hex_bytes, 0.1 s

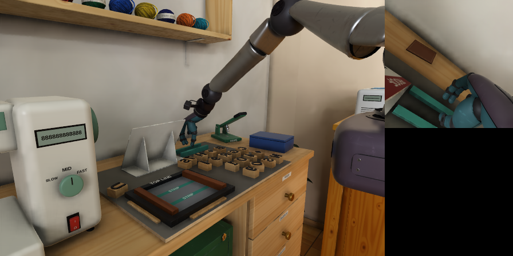R -19 257 950, 0 100 0, -71 0 70, 25, tips 15 27 124, 24 67 126, 7 67 126, -10 40 66, -22 39 59. Base. Camera 1062, 0 20 98, 100 1 0

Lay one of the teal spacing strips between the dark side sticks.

800800841800800800BE5800800800800800800800800800800800800800800800800800800
